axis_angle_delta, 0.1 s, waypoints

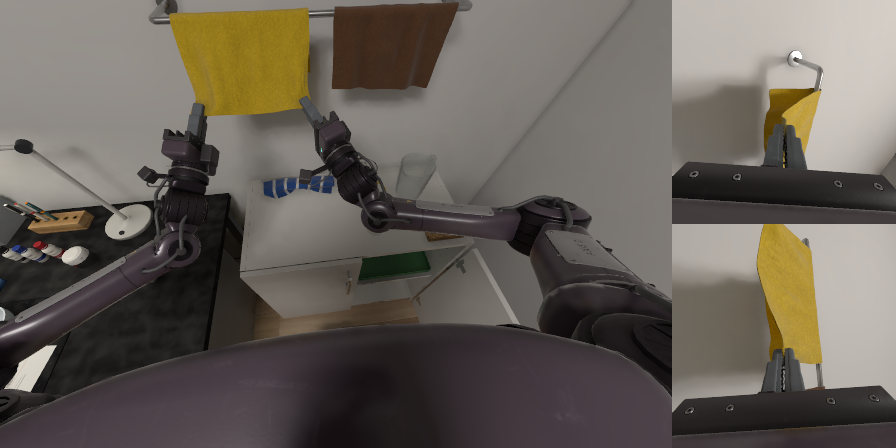R 608 2 770, 83 43 36, -40 0 92, 2. L 606 225 771, 89 -17 42, -42 0 91, 2. Base. Camera 125 -7 1040, 54 -6 -84, -11 -99 0

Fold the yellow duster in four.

right position: -3.5 -0.1 1.3; rotation: -0.14 0.84 0.53 8.1; gripper: 0.0
left position: -3.6 0.0 1.4; rotation: 0.29 0.59 -0.75 5.6; gripper: 0.0
base: 0.0 0.0 0.0
